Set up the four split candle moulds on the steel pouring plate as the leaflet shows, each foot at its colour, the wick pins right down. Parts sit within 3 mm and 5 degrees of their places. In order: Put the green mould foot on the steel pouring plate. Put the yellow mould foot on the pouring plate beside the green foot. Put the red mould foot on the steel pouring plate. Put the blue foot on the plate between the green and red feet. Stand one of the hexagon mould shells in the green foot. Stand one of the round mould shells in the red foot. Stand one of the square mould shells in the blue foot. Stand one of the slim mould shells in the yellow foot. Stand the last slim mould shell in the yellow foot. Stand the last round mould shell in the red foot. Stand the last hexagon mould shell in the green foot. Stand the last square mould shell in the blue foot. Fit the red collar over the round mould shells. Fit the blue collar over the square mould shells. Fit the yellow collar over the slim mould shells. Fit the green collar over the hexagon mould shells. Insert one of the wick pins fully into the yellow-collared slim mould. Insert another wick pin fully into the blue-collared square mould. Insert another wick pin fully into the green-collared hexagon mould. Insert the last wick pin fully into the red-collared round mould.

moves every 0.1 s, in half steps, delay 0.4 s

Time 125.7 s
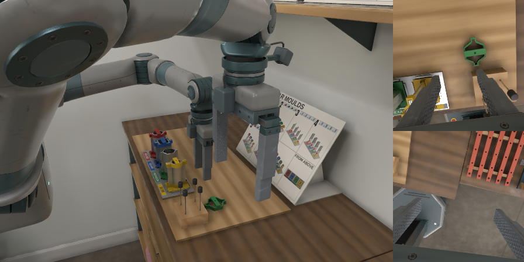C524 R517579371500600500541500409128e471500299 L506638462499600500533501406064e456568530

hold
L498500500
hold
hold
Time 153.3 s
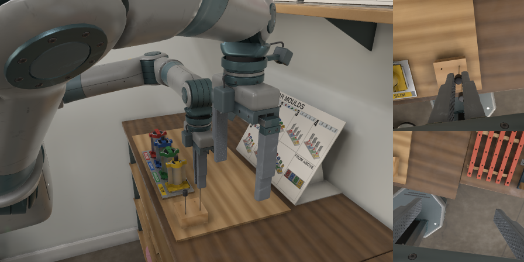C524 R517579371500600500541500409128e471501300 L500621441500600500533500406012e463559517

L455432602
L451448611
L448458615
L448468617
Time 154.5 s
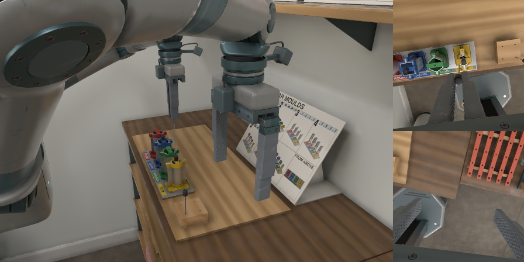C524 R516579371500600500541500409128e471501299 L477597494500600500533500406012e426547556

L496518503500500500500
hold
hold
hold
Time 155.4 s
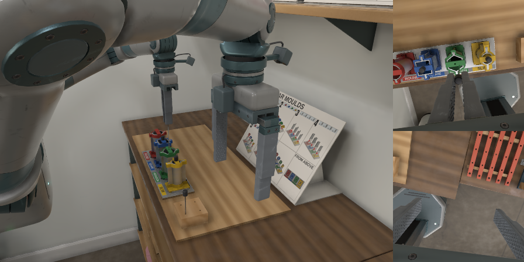C524 R516579371500600500541500409128e471500299 L474605501500600500533500406012e418554562

L496506501
L496508501
L498508500
L498506500
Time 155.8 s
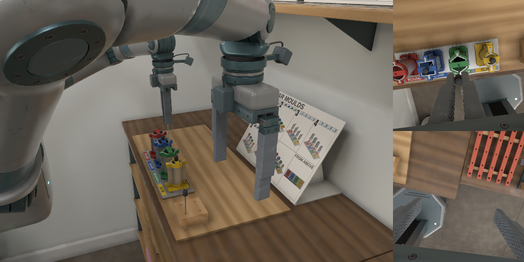C524 R516579371500600500541500409128e471500299 L474606503501600502533501406012e417554563

hold
hold
hold
L498518500
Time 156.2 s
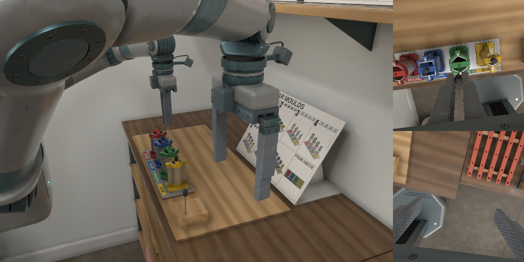C524 R516579371500600500541500409128e471500299 L474608503501600502533501406012e416555563

L498540498
L498564498
L498576500
L496582501
L496578501e497542505
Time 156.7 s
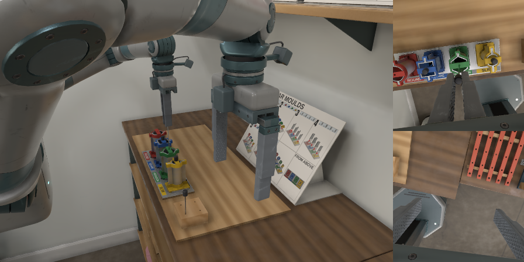C524 R516579371500600500541500409128e471500299 L474610503501600502533501406012e417557564

L498562498e502530500
L498544498
L498522498
hold
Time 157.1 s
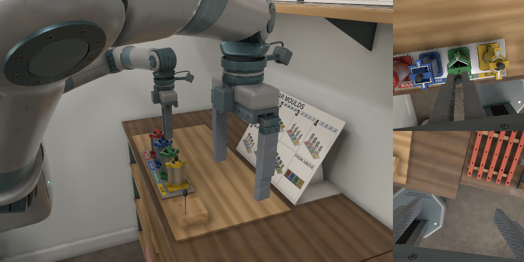C524 R517579371500600500541500409128e471501299 L474625503501600502533501406012e416565564

hold
L498502500500500500517
hold
hold
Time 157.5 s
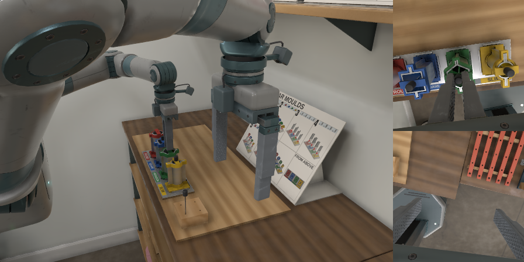C524 R517579371500600500541500409128e471500299 L474631503501600502533501406012e416568565

hold
L498492498
L497470496
L500446490
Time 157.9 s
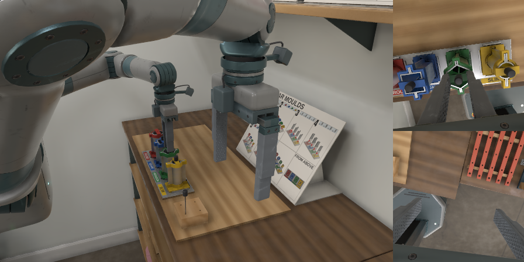C524 R517579371500600500541500409128e471501299 L474631503501600502533501406029e416568565

L506434466
L513440439
L520456409
L523474390
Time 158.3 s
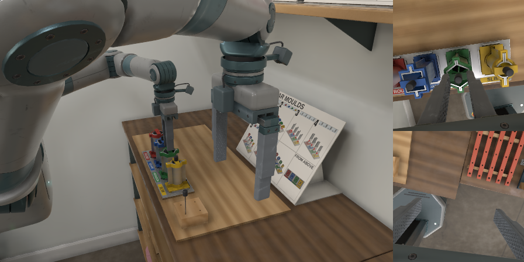C524 R516579371500600500541500409128e471501299 L474627502501600502533501406029e417566564

L525488382
L525498380498500500500e593486420
L525504380
L525508380
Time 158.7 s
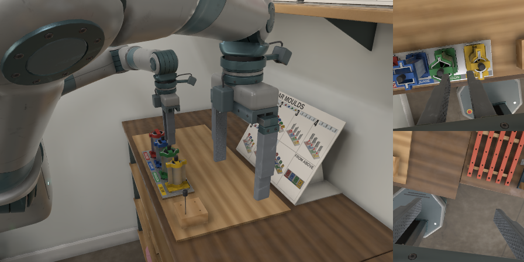C524 R516579371500600500541500409128e471500300 L477619488501600502533502406029e429560556

L525510380498500500500
L525512382
L526516384496500501500
L524520388
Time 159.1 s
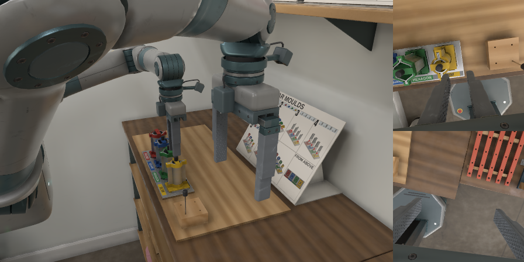C524 R517579371500600500541500409128e471501300 L482619466501600502533501406029e446558542

L518526409
L511528435
L504520467
hold
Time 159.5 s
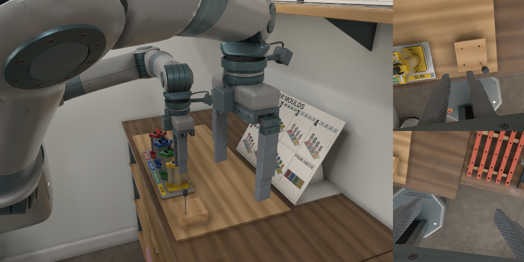C524 R517579371500600500541500409128e471501300 L488622445500600501533501406029e459559524

hold
hold
hold
L498516500
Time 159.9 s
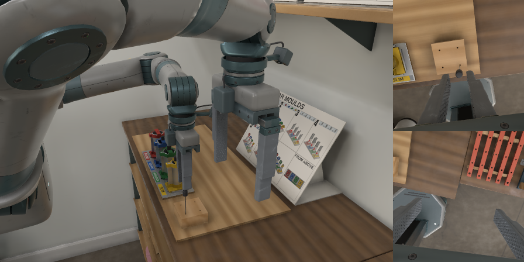C524 R517579371500600500541500409128e471501300 L489626437500600500533500406029e463562517

L498532500
L496540501
L496534501
L496520501
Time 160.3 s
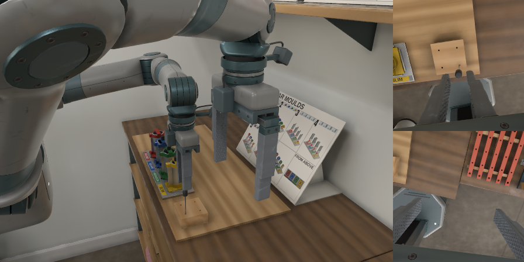C524 R517579371500600500541500409128e471501300 L489628437500600500533500406029e463562517

hold
hold
hold
L498498500500500500479
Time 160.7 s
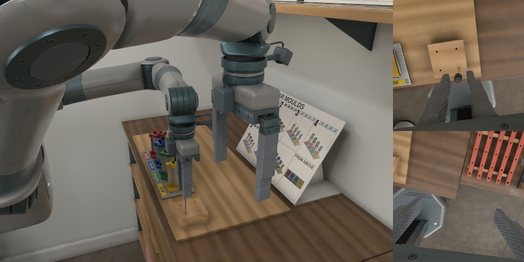C524 R517579371500600500541500409128e471501300 L489633437500600500533500406029e463567517

hold
hold
hold
L498494502
L498466502500500500495
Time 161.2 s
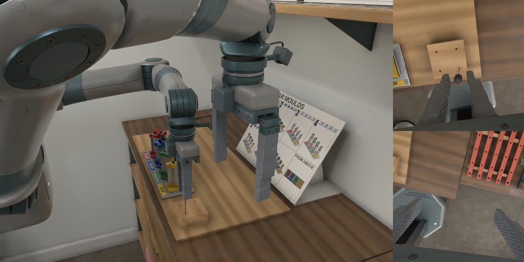C524 R517579371500600500541500409128e471501300 L489634436500600500533500406013e463567517

L496430503500500500504
L496396509e491430506
L491378518
L484380544
L476394571
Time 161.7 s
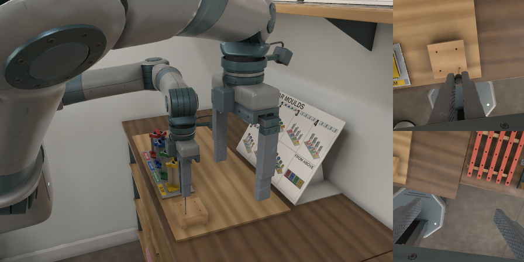C524 R517579371500600500541500409128e471501300 L490628437500600500533500406012e463564517

L471414599
L466432614
L463448623
L462460627e412478597
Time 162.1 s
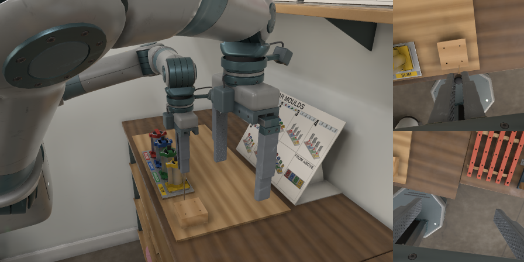C524 R517579371500600500541500409128e471501300 L488610441500600500533500406012e458550522

L460470629e401472595
L461476631e398480590
L459482631
L461486633
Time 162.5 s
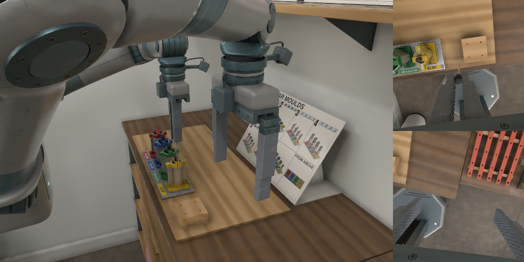C524 R517579371500600500541500409128e471501300 L482598464500600500533500406012e445546539

L461490633e396516574
L461494633e388500565
L461496633e388500557
L461498631e392512552
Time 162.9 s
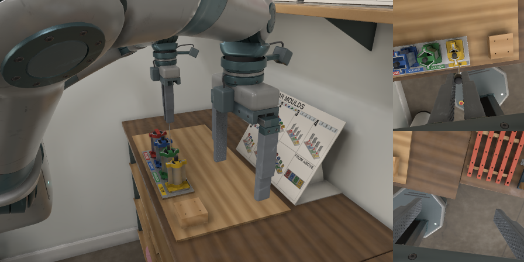C524 R516579371500600500541500409128e471501299 L475594488500600500533500406012e426545555

L461504631
L461512631
L464526626
L466540614
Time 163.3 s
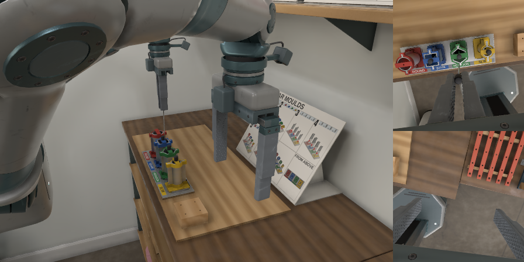C524 R516579371500600500541500409128e471501299 L469593509500600499533499406012e406546566

L475552584502498500500
L483554550
L492540522
hold
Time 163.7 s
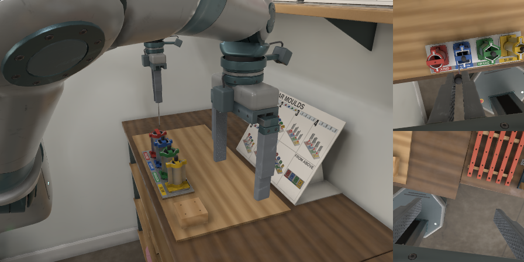C524 R516579371500600500541500409128e471501299 L463597532500600499533499406012e389553573

hold
hold
hold
L495498505502500498500
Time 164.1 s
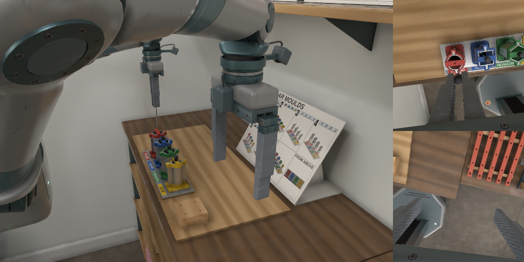C524 R516579371500600500541500409128e471501299 L460605541500600500534500406012e384557574

L494500511504500497500
L494502511
L495502507502500498500
L498504502
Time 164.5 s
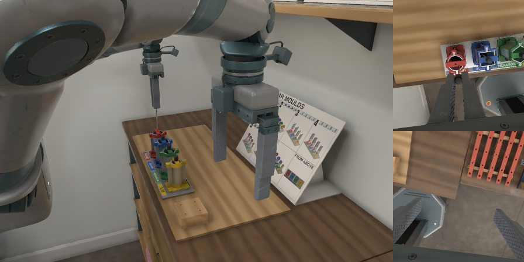C524 R516579371500600500541500409128e471501300 L460606542500600500534500406012e384557574

L498504500
L498508498
L498508498
L498506498
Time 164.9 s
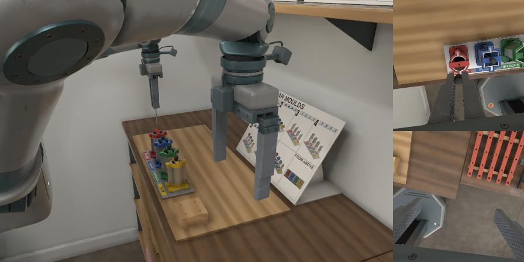C524 R516579371500600500541500409128e471501300 L459606543502600502534501406012e382558575

hold
L498500498
hold
hold
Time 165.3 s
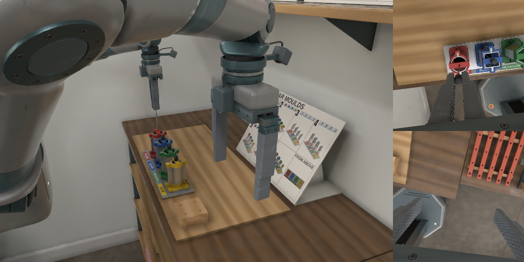C524 R516579371500600500541500409128e471501300 L459608543502600502534501406012e382559575

L498518498e500502500
L498540498e500508500
L498564498
L498576500
L498580500
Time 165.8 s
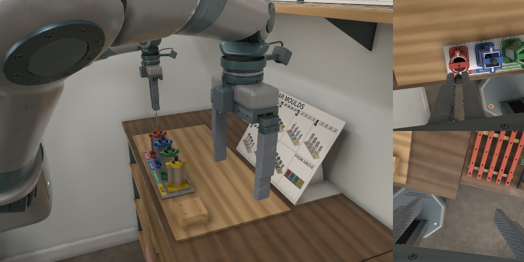C524 R516579371500600500541500409128e471501300 L459609543502600502534501406012e382559575

L500576498
L498562498
L498544498
L498522498
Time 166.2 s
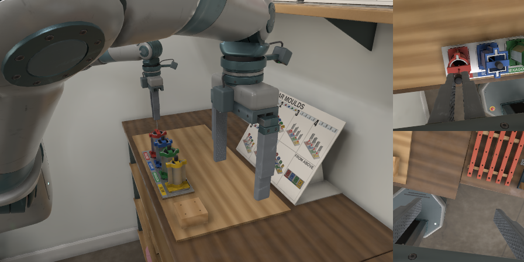C524 R516579371500600500541500409128e471501300 L459622543501600502534501406012e381563575

L498508498
hold
hold
L500502498500500500540
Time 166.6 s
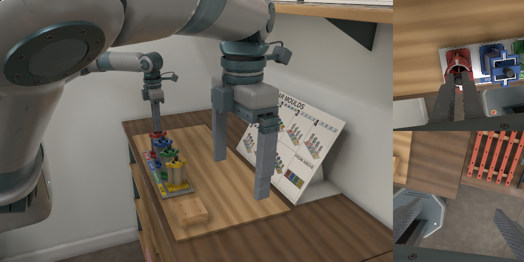C524 R516579371500600500541500409128e471501300 L459631543502600502534501406012e380567576

L500502498500500500540
L498502498500500500540
L498496500500500500540
L498496500500500500535
hold
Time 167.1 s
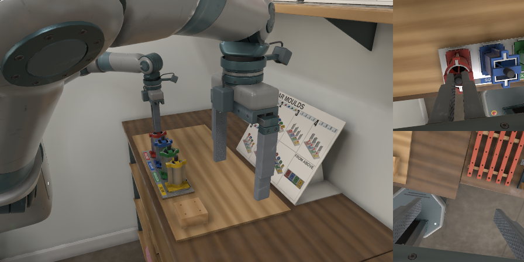C524 R516579371500600500541500409128e471501300 L459631543502600502534501406046e380567576

L500492498
L500466498
L500432498
L496400491e511458496
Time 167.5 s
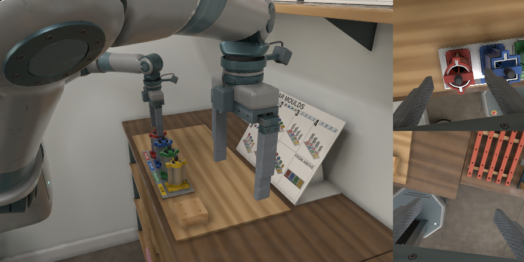C524 R516579371500600500541500409128e471501300 L459631543502600502534501406090e380567576

L494384479e519446492
L492378459
L490384445
L490406443
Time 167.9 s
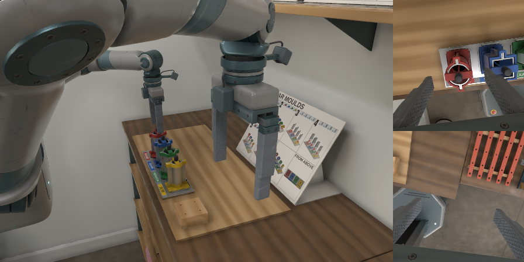C524 R516579371500600500541500409128e471501300 L459624543502600502534501406090e381564575

L491430449
L494462467
L495482485
hold
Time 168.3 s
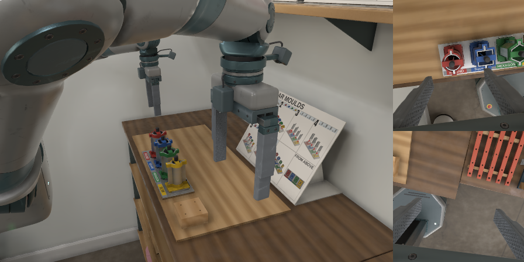C524 R516579371500600500541500409128e471501300 L458603536502600502534501406090e385554574

hold
hold
hold
hold
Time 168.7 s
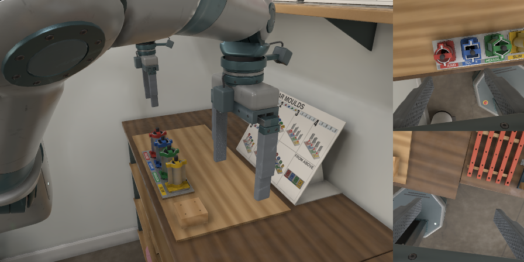C524 R516579371500600500541500409128e471501300 L458596531502600502534501406090e387551573

hold
hold
hold
hold
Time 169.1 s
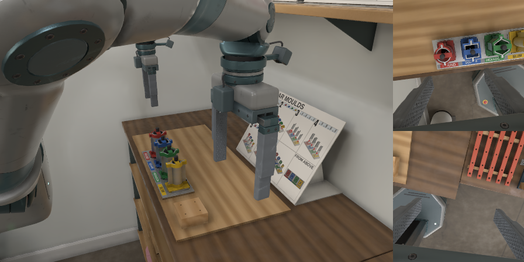C524 R516579371500600500541500409128e471501300 L458596531502600502534501406090e387552573

hold
hold
hold
hold
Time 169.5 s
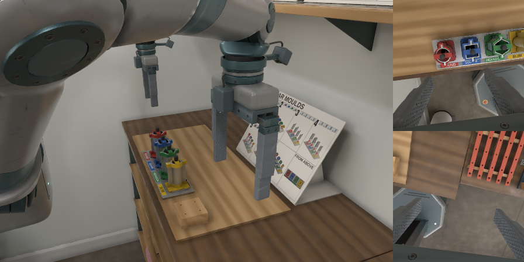C524 R516579371500600500541500409128e471501300 L458597531502600502534501406090e387552573

hold
hold
hold
hold
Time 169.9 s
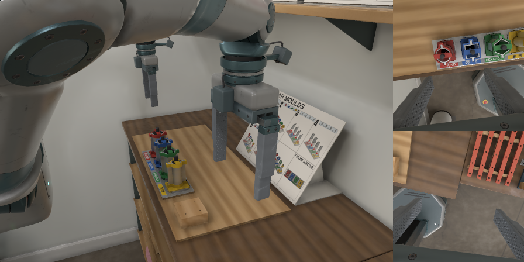C524 R516579371500600500541500409128e471501300 L458597531502600502534501406090e387552573

done
